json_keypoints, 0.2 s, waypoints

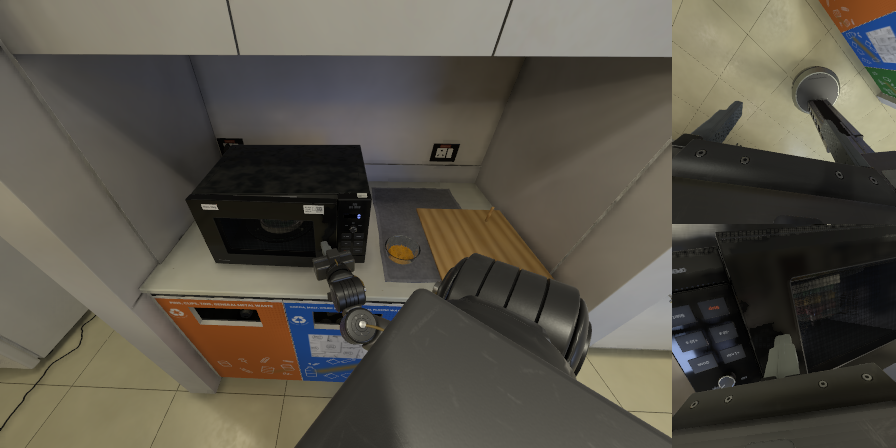R 498 -442 1048, 86 -49 -14, 49 87 0, 0. L 351 330 1320, 0 0 -100, -34 -94 0, 110. Base. Head -48 40. Camera 107 -63 1594, 51 -57 -64, -74 -67 0
{"right": {"points": [394.3, -382.9, 1064.7, 492.6, -450.3, 1048.0, 502.5, -433.0, 1048.0]}, "left": {"points": [350.6, 330.0, 1440.1, 328.2, 268.5, 1320.3, 372.8, 390.6, 1319.9]}, "base": [0.0, 0.0, 0.000], "head": [-0.836, 0.697]}

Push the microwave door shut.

{"right": {"points": [397.7, -386.5, 1064.6, 496.1, -454.0, 1047.9, 506.0, -436.6, 1047.9]}, "left": {"points": [350.6, 330.1, 1440.1, 328.2, 268.7, 1320.3, 372.8, 390.8, 1319.9]}, "head": [-0.835, 0.698]}
